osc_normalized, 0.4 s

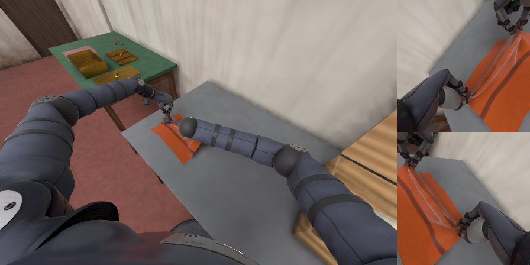R 517 127 882, 1 0 -100, 99 -15 1, 0, tips 15 35 125, 24 49 125, 6 49 125, -10 41 61, -21 40 55. L 638 334 881, 1 -1 -100, -61 79 -1, 0, tips 15 -37 125, 24 -48 125, 3 -46 125, -10 -40 61, -21 -39 55. Base. Head 15 52. Camera 123 20 1438, 60 16 -79, 26 -97 0

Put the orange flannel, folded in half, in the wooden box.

[-0.002, 0.000, 0.035, 0.000, 0.000, 0.000, 1.00, 0.000, 0.000, 0.000, 0.000, 0.000, 0.000, 0.000, 0.000, 0.000, 0.001, 0.006, -0.023, -0.004, 0.005, -0.018, 0.001, 0.000, 0.035, 0.000, 0.000, 0.000, 0.99, 0.000, 0.000, 0.000, 0.000, 0.000, 0.000, 0.000, 0.000, 0.000, 0.001, -0.005, -0.019, -0.007, -0.007, -0.016, 0.000, 0.000, 0.000, 0.000, 0.000]
